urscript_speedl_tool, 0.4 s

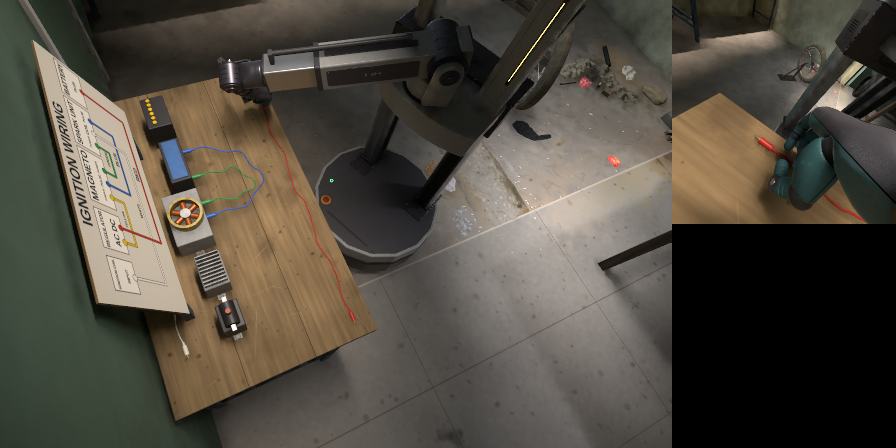R -118 1158 963, -17 98 13, 86 8 51, 2, tips 18 33 104, 18 63 105, 7 36 86, -8 31 78, -18 32 70. Base. Camera 2019, 13 91 40, 99 -14 0

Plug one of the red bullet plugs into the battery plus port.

speedl(in_tool([0.026, 0.044, 0.046, -0.05, 0.00, 0.14]), a=5)
rq_move(249)
set_thumb([0.000, 0.000, 0.000])
set_index([0.000, 0.000, 0.000])
set_middle([0.000, 0.000, 0.000])
set_ring([0.000, 0.000, 0.000])
set_little([0.000, 0.000, 0.000])
set_base([0.000, 0.000, 0.000])
